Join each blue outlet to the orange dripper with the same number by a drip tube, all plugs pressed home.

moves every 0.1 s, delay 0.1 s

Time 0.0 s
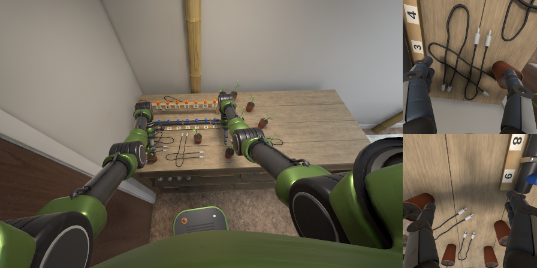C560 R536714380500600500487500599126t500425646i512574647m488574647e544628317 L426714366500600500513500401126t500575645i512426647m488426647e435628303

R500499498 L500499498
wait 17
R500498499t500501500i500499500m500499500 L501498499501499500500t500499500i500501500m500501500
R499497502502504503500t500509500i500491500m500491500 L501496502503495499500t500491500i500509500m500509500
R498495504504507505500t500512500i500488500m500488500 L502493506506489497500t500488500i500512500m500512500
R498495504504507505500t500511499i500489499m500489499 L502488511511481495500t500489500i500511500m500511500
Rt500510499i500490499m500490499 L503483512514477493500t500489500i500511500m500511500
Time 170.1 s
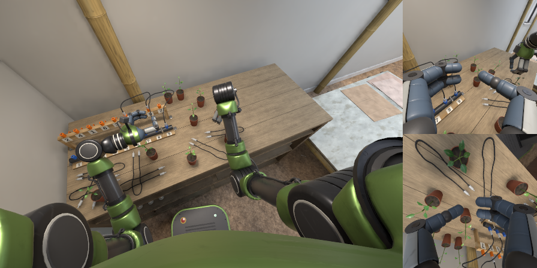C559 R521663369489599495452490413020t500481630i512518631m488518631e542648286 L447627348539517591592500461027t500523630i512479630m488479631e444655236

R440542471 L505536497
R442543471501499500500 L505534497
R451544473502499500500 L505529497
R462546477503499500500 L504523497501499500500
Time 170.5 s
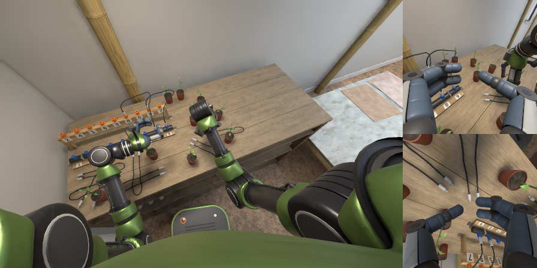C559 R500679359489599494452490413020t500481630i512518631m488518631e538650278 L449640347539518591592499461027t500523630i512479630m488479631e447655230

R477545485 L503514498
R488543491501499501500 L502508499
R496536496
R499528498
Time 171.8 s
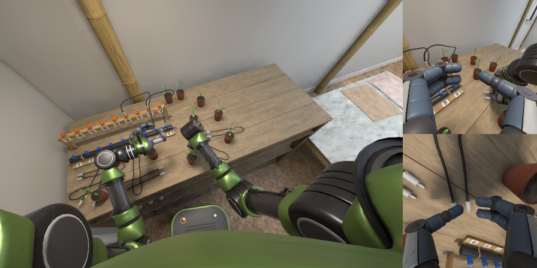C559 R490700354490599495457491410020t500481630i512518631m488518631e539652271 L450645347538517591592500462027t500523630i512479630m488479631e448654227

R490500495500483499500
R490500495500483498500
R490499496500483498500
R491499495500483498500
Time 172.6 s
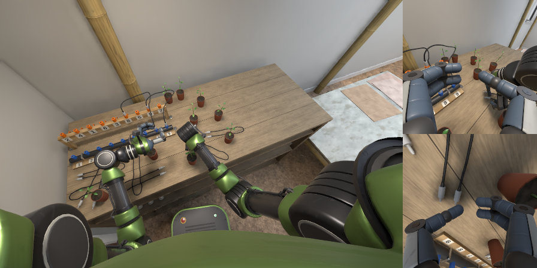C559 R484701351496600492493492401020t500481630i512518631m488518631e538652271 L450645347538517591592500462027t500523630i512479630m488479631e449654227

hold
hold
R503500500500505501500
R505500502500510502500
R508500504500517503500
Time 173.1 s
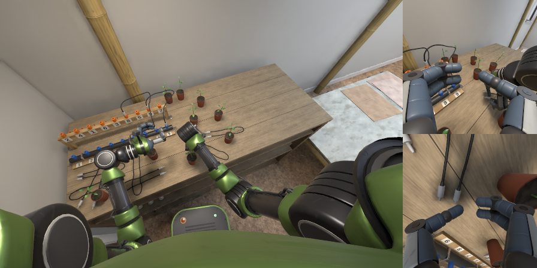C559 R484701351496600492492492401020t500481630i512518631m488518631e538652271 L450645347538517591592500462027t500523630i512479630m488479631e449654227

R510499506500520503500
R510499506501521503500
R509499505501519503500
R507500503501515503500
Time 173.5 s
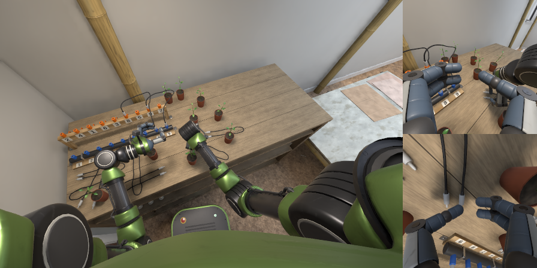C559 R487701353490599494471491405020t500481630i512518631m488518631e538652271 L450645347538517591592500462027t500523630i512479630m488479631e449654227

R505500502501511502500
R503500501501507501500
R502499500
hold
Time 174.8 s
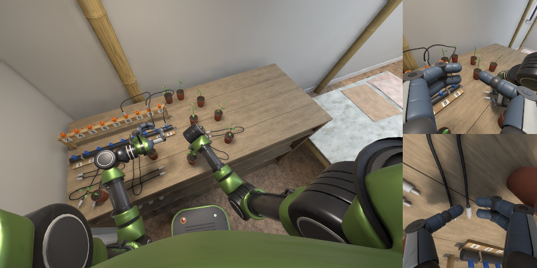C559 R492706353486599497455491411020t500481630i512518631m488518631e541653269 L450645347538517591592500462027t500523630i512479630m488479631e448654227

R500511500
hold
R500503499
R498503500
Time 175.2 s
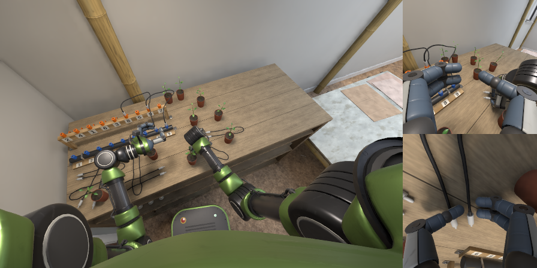C559 R492711354486599498454491411018t500482628i512518631m488518631e541653269 L450645347538517591592500462027t500523630i512479630m488479631e448654227

R496503501t500498502
R493502503
R490502504500500500500t500497503
R488502505t500496503
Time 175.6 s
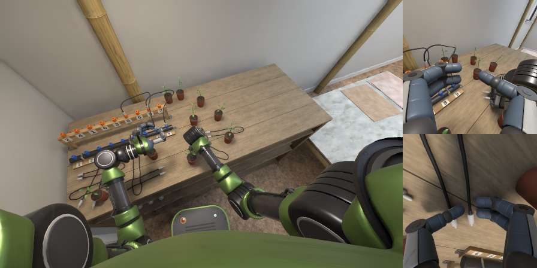C559 R491711355486599498454492411018t500483628i512518631m488518631e540653270 L450645347538517591592500462027t500523630i512479630m488479631e448654227

R488503505
R492506503t500495504
R496510501
R498510499t500494504
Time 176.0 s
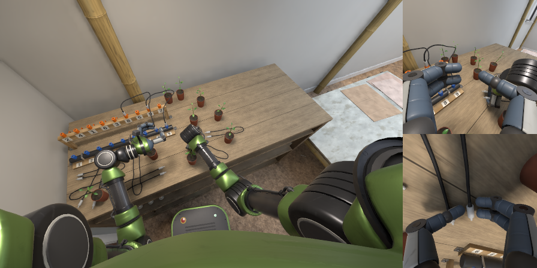C559 R487711357487599498454492411017t500483628i512518631m488518631e538652273 L450645348538517591592500462027t500523630i512479630m488479631e448654227

Rt500493505
Rt500492506
Rt500491506
hold
Rt500498505i500496501m500496500
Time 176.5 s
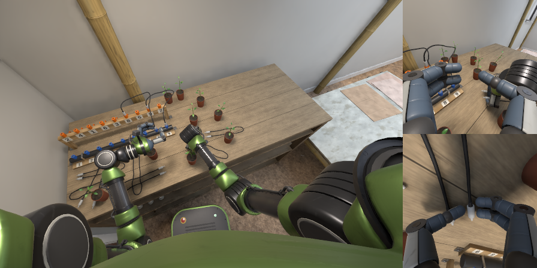C559 R487711358487599499454493412017t500484627i512518630m488518631e537652274 L450645348538517591592500462027t500523630i512479630m488479631e448654228

Rt500501503m500495500
Rt500502503i500495501m500495500
Rt500502503i500495501m500495500
Rt500502503i500496501
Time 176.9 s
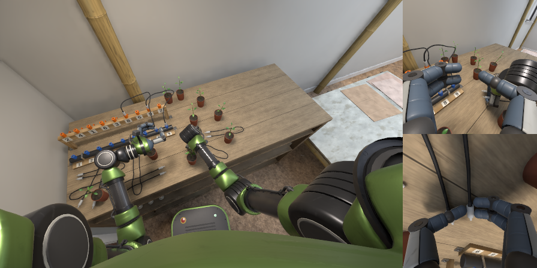C559 R487711358487599499454493411009t500487627i512513630m488513631e537652274 L450645348538517591592500462027t500523630i512479630m488479631e448654228

Rt500497502i500501500m500499499
Rt500501501i500498500m500496498
Rt500503499i500496499m500495497
Rm500494498
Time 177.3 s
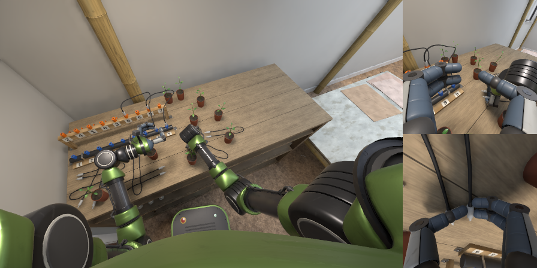C559 R487711358487599499454493411006t500488626i512512629m488512631e537652274 L450645348538517591592500462027t500523630i512479630m488479631e448654228

hold
Rm500495498
hold
hold
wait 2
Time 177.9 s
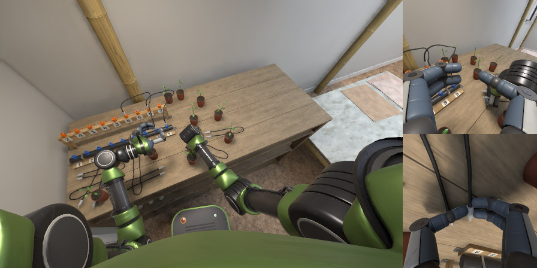C559 R487712358486599498454492411005t500489626i512511628m488511631e537652274 L450645348538517591592500462027t500523630i512479630m488479631e448654228

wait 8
Rt500504500i500496499m500494497
R501506498t500506498i500494498m500492496
R501503498t500507498
R501500498
R501495498499501501500
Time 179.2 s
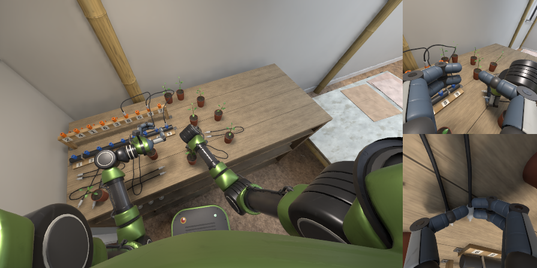C559 R487712357486599498454492411004t500490626i512511628m488511630e537652273 L450645348538517591592500462027t500523630i512479630m488479631e448654228

R501489499499502501500
R502481500499504503500 L501500498
R503476500498506505500t500507496i500493496m500491495 L502500498
R505474501497509508500 L502501498
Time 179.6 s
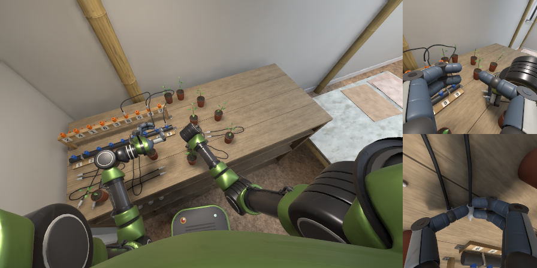C559 R487708357485599497452490413004t500490627i512511630m488511631e538652273 L450645347538517591592500462027t500523630i512479630m488479631e449654227

R506472501496512510500 L503501498
R507470502494516514500 L503502498
R508467502493519516500 L504503498
R509465502491522520500 L504503498500501500500
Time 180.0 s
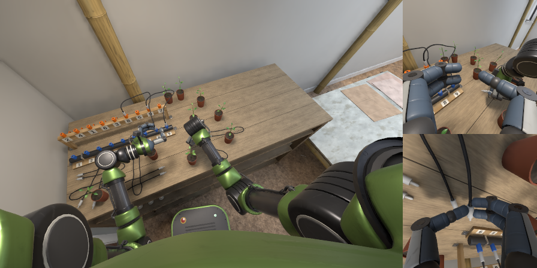C559 R488699358473596496443480421004t500490626i512511630m488511631e539652273 L450645347538517591592500462027t500523630i512479630m488479631e449654226

R510462502491524522500 L505504497
R511459502489527526500 L506504497
R511456503489529528500 L507505496
R511453504487532530500 L507505496
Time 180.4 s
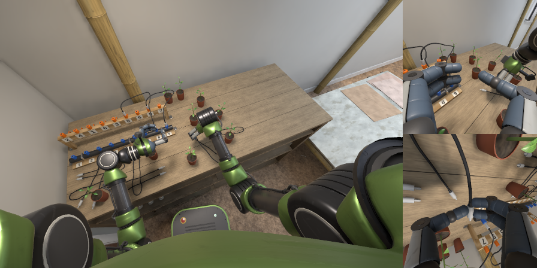C559 R491685359447585498431456443004t500490626i512511630m488511631e543652274 L452647346539517591592500461027t500523630i512479630m488479631e449654225

R510450505486533531500 L507506496
R508446505486533532500 L508507496500501500500
R505443505485532532500 L508508495
R502438504484532532500 L508508495
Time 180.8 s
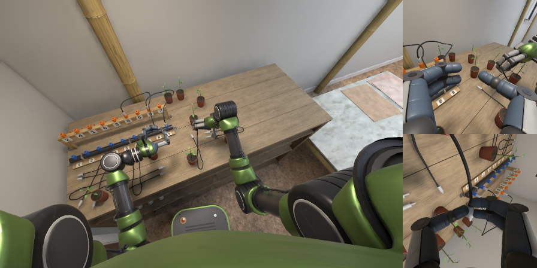C559 R493667361421560513438424480004t500490626i512511630m488511631e547653273 L454649345539517591592500461027t500523630i512479630m488479631e449654223

R499434504483531532500 L509508494
R497431504482530531500 L509508494
R494430504480528531500 L509508493
R493429504478526530500 L509509493
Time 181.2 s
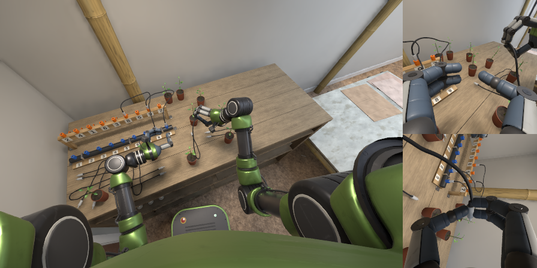C559 R493644363413532537471405515004t500490626i512511630m488511631e549653272 L457652344539517590592500460027t500523630i512479630m488479631e450653220

R491429503477524529500 L509509493
R489429502475522528500 L509509494
R488430502473520527500 L509509493
R488431502471519526500 L509509493
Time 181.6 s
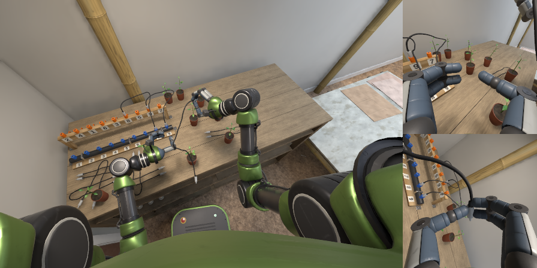C559 R490618365419515557514411543004t500490626i512511630m488511631e548652278 L460655342539517590592500460027t500523630i512479630m488479631e450652217

R489433502469517524500 L509509492
R490436500469514521500 L508508493
R491441497470511519500 L507507493
R493447495472509516500 L506506494
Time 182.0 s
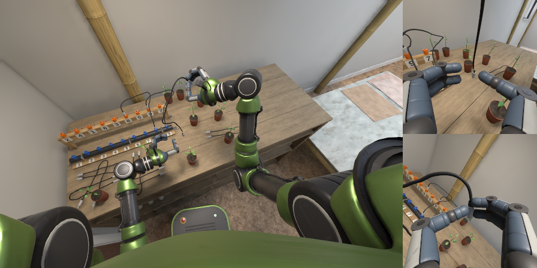C559 R486594367429516568548440564004t500490626i512511630m488511631e544646292 L463659340539517590592500460027t500523630i512479630m488479631e451651214

R495453493474507514500 L506506494500499500500
R497460493477505511500 L505505494
R498465492480504509500 L504504495
R499468492482503508500 L504503495
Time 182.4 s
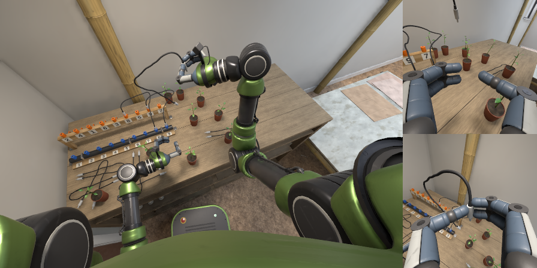C559 R484577365432526568563473573004t500490626i512511630m488511631e541637306 L466661338539517591592500461027t500523630i512479630m488479631e451651211

R499472491484502507500 L503503496
R500481494489501504500
hold
hold
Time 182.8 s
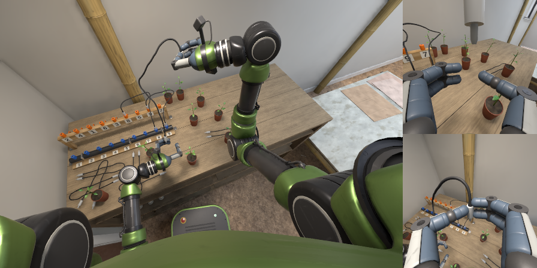C559 R484568363431534564566493575004t500490626i512511630m488511631e539630315 L466662337538517591592499461027t500523630i512479630m488479631e451650209

hold
hold
hold
hold
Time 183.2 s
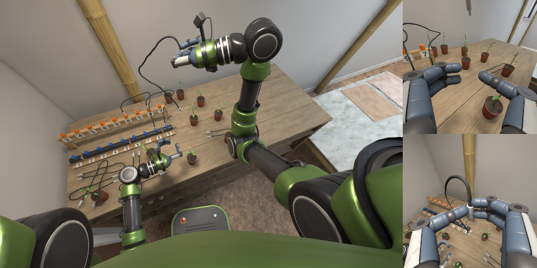C559 R484567362431535564566494575004t500490626i512511630m488511631e539629316 L466662337538517591592499461027t500523630i512479630m488479631e451650209

hold
hold
hold
hold
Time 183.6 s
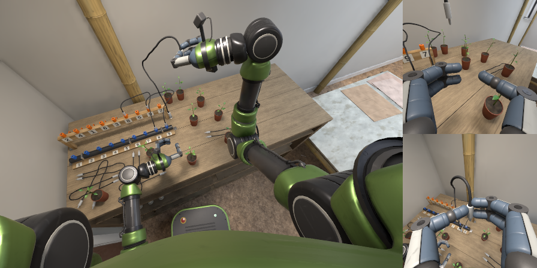C559 R484567362431534564566494575004t500490626i512511630m488511631e539629316 L466662337538517591592499461027t500523630i512479630m488479631e451650209

hold
hold
hold
hold
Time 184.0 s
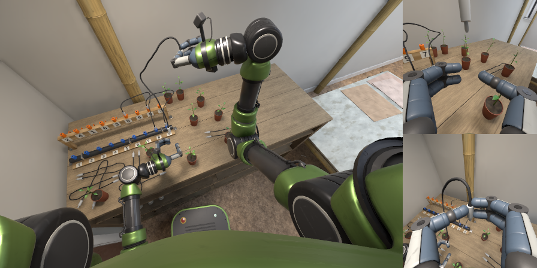C559 R484567362431534564566494575004t500490626i512511630m488511631e539629316 L466662337538517591592499461027t500523630i512479630m488479631e451650209

hold
hold
hold
hold
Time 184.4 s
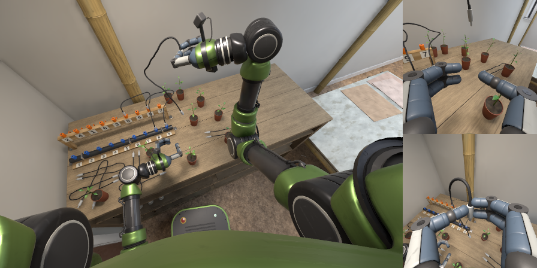C559 R484567362431534564566494575004t500490626i512511630m488511631e539629316 L466662337538517591592499461027t500523630i512479630m488479631e451650209

hold
hold
hold
hold
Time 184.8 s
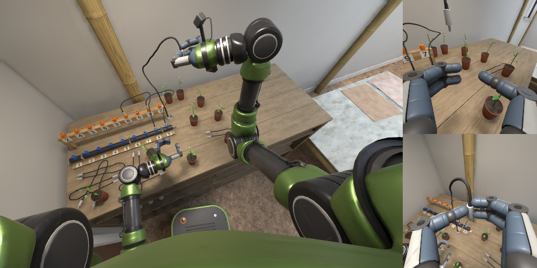C559 R484567362431534564566494575004t500490626i512511630m488511631e539629316 L466662337538517591592499461027t500523630i512479630m488479631e451650209

hold
hold
hold
hold
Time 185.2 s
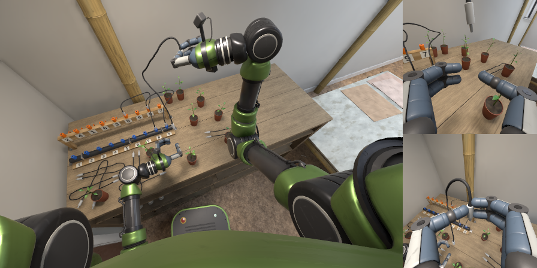C559 R484567362431534564566494575004t500490626i512511630m488511631e539629316 L466662337538517591592499461027t500523630i512479630m488479631e451650209

hold
hold
hold
hold
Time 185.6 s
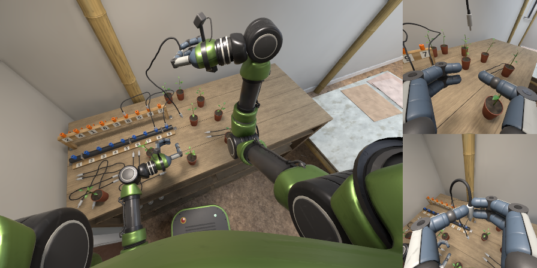C559 R484567362431534564566494575004t500490626i512511630m488511631e539629316 L466662337538517591592499461027t500523630i512479630m488479631e451650209

hold
hold
hold
hold
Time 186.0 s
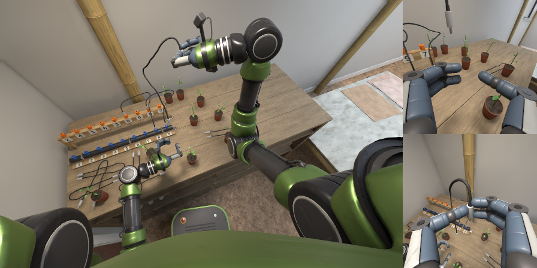C559 R484567362431534564566494575004t500490626i512511630m488511631e539629316 L466662337538517591592499461027t500523630i512479630m488479631e451650209

hold
hold
hold
hold
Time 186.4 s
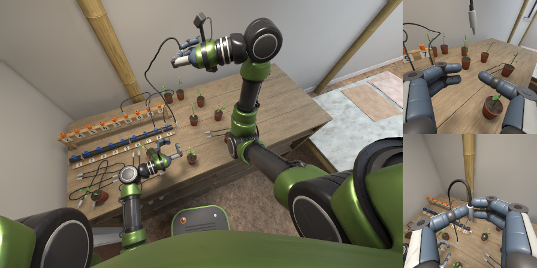C559 R484567362431534564566494575004t500490626i512511630m488511631e539629316 L466662337538517591592499461027t500523630i512479630m488479631e451650209

hold
hold
hold
hold
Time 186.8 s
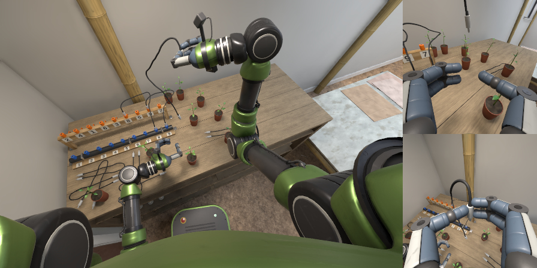C559 R484567362431534564566494575004t500490626i512511630m488511631e539629316 L466662337538517591592499461027t500523630i512479630m488479631e451650209

hold
hold
hold
hold
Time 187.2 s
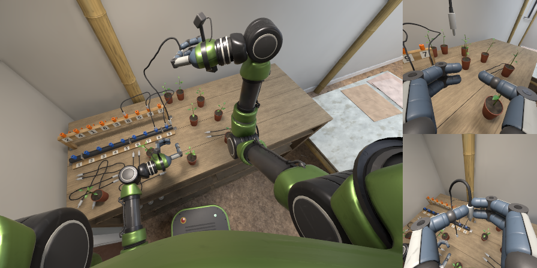C559 R484567362431534564566494575004t500490626i512511630m488511631e539629316 L466662337538517591592499461027t500523630i512479630m488479631e451650209

hold
hold
hold
hold
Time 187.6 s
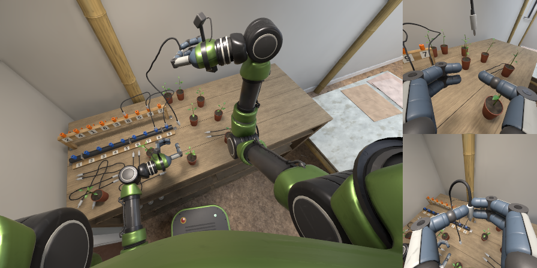C559 R484567362431534564566494575004t500490626i512511630m488511631e539629316 L466662337538517591592499461027t500523630i512479630m488479631e451650209

hold
hold
hold
hold
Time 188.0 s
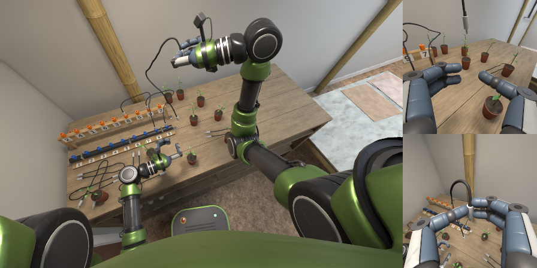C559 R484567362431534564566494575004t500490626i512511630m488511631e539629316 L466662337538517591592499461027t500523630i512479630m488479631e451650209

hold
hold
hold
hold
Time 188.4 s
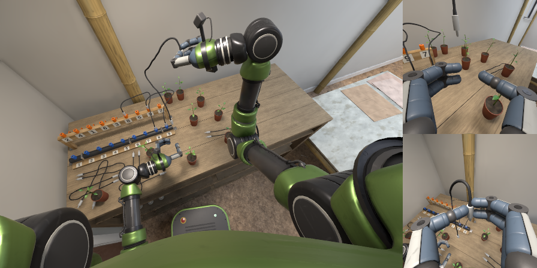C559 R484567362431534564566494575004t500490626i512511630m488511631e539629316 L466662337538517591592499461027t500523630i512479630m488479631e451650209

hold
hold
hold
hold
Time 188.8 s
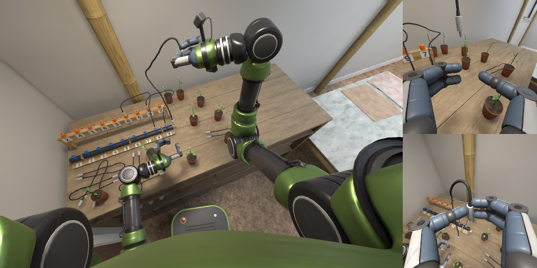C559 R484567362431534564566494575004t500490626i512511630m488511631e539629316 L466662337538517591592499461027t500523630i512479630m488479631e451650209

hold
hold
hold
hold
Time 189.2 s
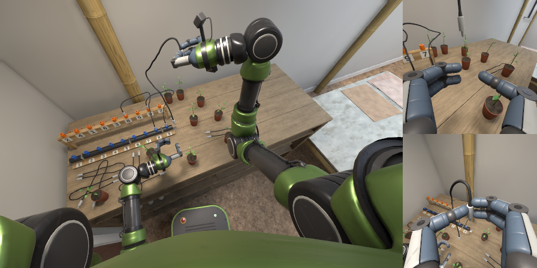C559 R484567362431534564566494575004t500490626i512511630m488511631e539629316 L466662337538517591592499461027t500523630i512479630m488479631e451650209

hold
hold
hold
hold
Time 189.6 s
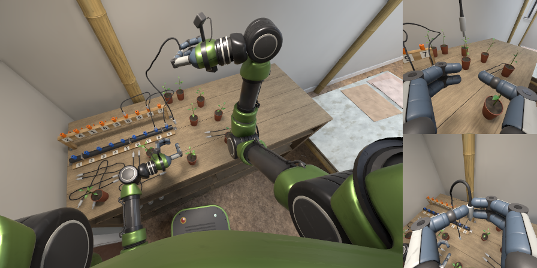C559 R484567362431534564566494575004t500490626i512511630m488511631e539629316 L466662337538517591592499461027t500523630i512479630m488479631e451650209

hold
hold
hold
hold
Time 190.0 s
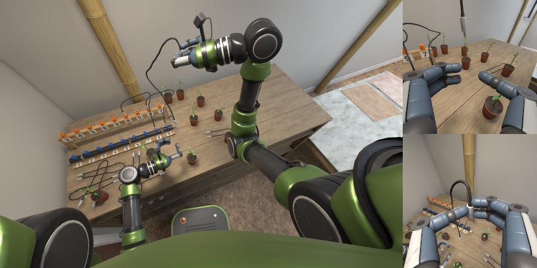C559 R484567362431534564566494575004t500490626i512511630m488511631e539629316 L466662337538517591592499461027t500523630i512479630m488479631e451650209

hold
L498490504498503498500
L494480508495507495500
L487468510493510493500
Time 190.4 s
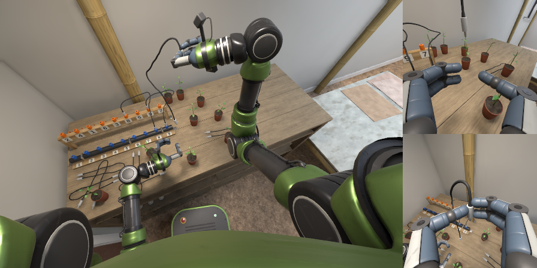C559 R484567363431534564566494575004t500490626i512511630m488511631e539629316 L466662337539518590592499460027t500523630i512479630m488479631e451650210

L483463509493511492500
L487463513494509493500
R500499498 L495468518496506494500
L503476520497503495500
